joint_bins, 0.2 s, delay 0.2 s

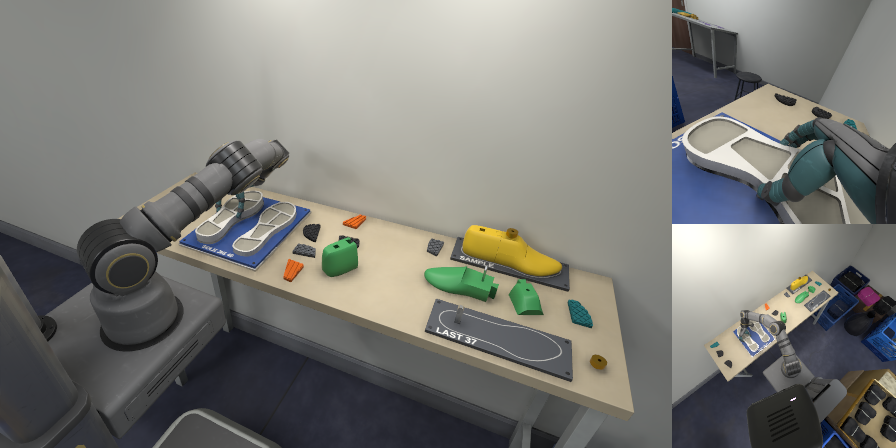R joints 23 68 48 64 -3 79 -71, 480 124 42, -47 0 -88, 0 100 0, 56, tips 13 6 105, 17 73 105, 3 77 106. Torso joints 508. Base. Camera -259 -559 662, 75 35 -57, 43 -90 1

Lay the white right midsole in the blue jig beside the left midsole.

127 130 127 127 128 127 127 130 128 128 128 128 128 128 128 128 128 128 128 128 128
